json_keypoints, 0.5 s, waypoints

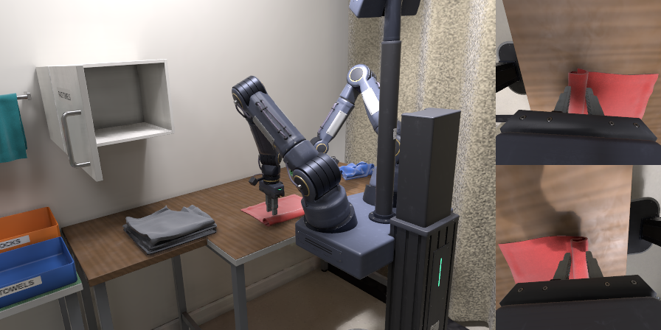R 389 -127 59, 3 0 -100, -100 8 -3, 28. L 405 110 60, 3 0 -100, 100 -8 3, 29. Base. Camera -707 957 665, 80 -53 -28, -57 -82 -6
{"right": {"points": [384.8, -126.2, 179.0, 412.9, -128.4, 59.9, 364.6, -124.7, 58.3]}, "left": {"points": [400.9, 110.2, 180.2, 429.0, 108.2, 61.1, 380.7, 112.0, 59.5]}, "base": [0.0, 0.0, 0.000]}

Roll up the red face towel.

{"right": {"points": [372.5, -124.3, 172.1, 403.3, -126.3, 53.6, 355.0, -122.9, 50.9]}, "left": {"points": [388.7, 112.2, 173.3, 418.9, 110.1, 54.7, 370.6, 113.6, 52.2]}, "base": [0.0, 0.1, 0.000]}
